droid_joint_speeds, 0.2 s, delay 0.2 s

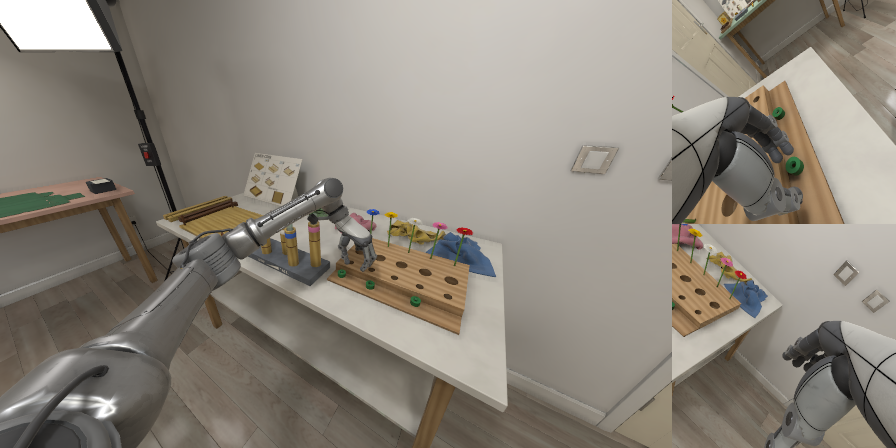R joints 13 106 31 111 -76 91 -148, 413 -382 371, 0 0 -100, 100 0 0, 104, tips 9 -10 133, 25 112 135, 7 113 135, -11 113 131. L joints 65 47 -40 83 103 -86 -48, 689 178 99, 0 0 -100, 7 100 0, 38, tips 14 -24 134, 25 -78 135, 7 -78 135, -11 -43 71. Torso joints 613. Base. Head 21 27. Camera 140 32 522, 83 32 -45, 36 -93 0

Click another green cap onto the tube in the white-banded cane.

[0.00, 0.01, 0.00, 0.00, 0.01, 0.00, 0.01, 0.00, 0.000, 0.000, 0.000, 0.000, 0.000, 0.000, 0.000, 0.000, 0.000, 0.000, 0.000, 0.000, 0.01, -0.22, -0.04, -0.24, -0.06, -0.03, -0.32, 0.63, 0.000, 0.000, 0.000, 0.000, 0.000, 0.000, 0.000, 0.000, 0.000, 0.000, 0.000, 0.000, -0.001, 0.000, 0.000, 0.00, 0.00, 0.00]
